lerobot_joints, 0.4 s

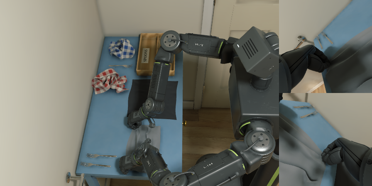R joints 89 23 -126 98 -144 56 -74, 541 -72 791, 2 0 -100, 100 -1 2, 0, tips 13 39 102, 17 45 104, 3 46 104, -11 42 102, -23 44 92. L joints 87 34 -122 99 33 -51 97, 555 135 792, 2 0 -100, -100 1 -2, 0, tips 13 -37 102, 17 -47 105, 3 -45 104, -11 -42 103, -23 -44 92. Torso joints 702. Base. Camera 350 739 2154, 11 -60 -79, -99 -8 -8
{"right_j1.pos": 89.0, "right_j2.pos": 22.9, "right_j3.pos": -125.9, "right_j4.pos": 98.4, "right_j5.pos": -144.4, "right_j6.pos": 56.1, "right_j7.pos": -73.5, "right_grip.pos": 0, "right_thumb_x.pos": 12.6, "right_thumb_y.pos": 38.7, "right_thumb_z.pos": 101.9, "right_index_x.pos": 17.2, "right_index_y.pos": 45.0, "right_index_z.pos": 104.5, "right_middle_x.pos": 3.2, "right_middle_y.pos": 45.8, "right_middle_z.pos": 104.3, "right_ring_x.pos": -10.9, "right_ring_y.pos": 42.3, "right_ring_z.pos": 102.1, "right_little_x.pos": -22.7, "right_little_y.pos": 44.0, "right_little_z.pos": 91.9, "left_j1.pos": 86.7, "left_j2.pos": 34.0, "left_j3.pos": -122.3, "left_j4.pos": 98.8, "left_j5.pos": 33.5, "left_j6.pos": -51.3, "left_j7.pos": 96.8, "left_grip.pos": 0, "left_thumb_x.pos": 12.7, "left_thumb_y.pos": -37.0, "left_thumb_z.pos": 102.4, "left_index_x.pos": 17.1, "left_index_y.pos": -46.6, "left_index_z.pos": 105.0, "left_middle_x.pos": 3.3, "left_middle_y.pos": -44.5, "left_middle_z.pos": 104.4, "left_ring_x.pos": -10.7, "left_ring_y.pos": -42.2, "left_ring_z.pos": 102.6, "left_little_x.pos": -23.3, "left_little_y.pos": -43.9, "left_little_z.pos": 92.0, "t1.pos": 701.5, "forward.pos": 0.0, "left.pos": 0.0, "turn_left.pos": 0.0}

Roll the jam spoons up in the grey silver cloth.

{"right_j1.pos": 90.9, "right_j2.pos": 23.9, "right_j3.pos": -125.6, "right_j4.pos": 101.4, "right_j5.pos": -143.1, "right_j6.pos": 57.6, "right_j7.pos": -73.8, "right_grip.pos": 0, "right_thumb_x.pos": 14.1, "right_thumb_y.pos": 45.4, "right_thumb_z.pos": 99.1, "right_index_x.pos": 16.9, "right_index_y.pos": 39.3, "right_index_z.pos": 102.4, "right_middle_x.pos": 3.4, "right_middle_y.pos": 44.2, "right_middle_z.pos": 103.6, "right_ring_x.pos": -10.8, "right_ring_y.pos": 42.1, "right_ring_z.pos": 102.0, "right_little_x.pos": -22.7, "right_little_y.pos": 43.5, "right_little_z.pos": 91.9, "left_j1.pos": 88.4, "left_j2.pos": 35.4, "left_j3.pos": -122.0, "left_j4.pos": 101.9, "left_j5.pos": 34.7, "left_j6.pos": -53.1, "left_j7.pos": 96.1, "left_grip.pos": 1, "left_thumb_x.pos": 13.7, "left_thumb_y.pos": -46.0, "left_thumb_z.pos": 98.4, "left_index_x.pos": 17.2, "left_index_y.pos": -39.2, "left_index_z.pos": 102.0, "left_middle_x.pos": 3.4, "left_middle_y.pos": -43.4, "left_middle_z.pos": 104.0, "left_ring_x.pos": -10.7, "left_ring_y.pos": -41.6, "left_ring_z.pos": 102.5, "left_little_x.pos": -23.3, "left_little_y.pos": -42.9, "left_little_z.pos": 92.0, "t1.pos": 701.3, "forward.pos": -0.1, "left.pos": -0.1, "turn_left.pos": 0.0}
